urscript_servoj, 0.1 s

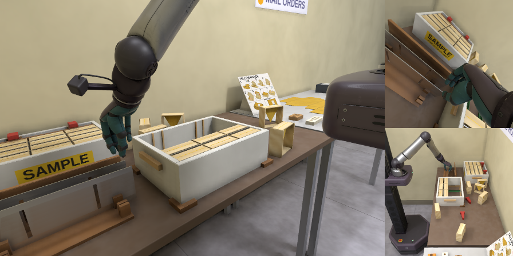R joints -20 54 29 96 83 -38 -70, 521 334 939, -2 0 -100, 99 10 -2, 19, tips 15 29 124, 21 63 126, 4 64 125, -13 64 122, -28 67 109. Torso joints 797. Base. Camera 20 496 1145, 75 -59 -31, -63 -78 -5
servoj([-0.3499, 0.9473, 0.5047, 1.6677, 1.4560, -0.6581, -1.2193])
rq_move(205)
set_thumb([0.015, 0.029, 0.124])
set_index([0.021, 0.063, 0.126])
set_middle([0.004, 0.064, 0.125])
set_ring([-0.013, 0.064, 0.122])
set_little([-0.028, 0.067, 0.109])
set_torso([0.797])
set_base([0.000, 0.000, 0.0000])

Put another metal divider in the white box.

servoj([-0.4825, 1.0639, 0.5417, 1.4463, 1.5538, -0.7524, -1.3218])
rq_move(215)
set_thumb([0.015, 0.030, 0.124])
set_index([0.021, 0.062, 0.126])
set_ring([-0.013, 0.062, 0.122])
set_little([-0.028, 0.065, 0.109])
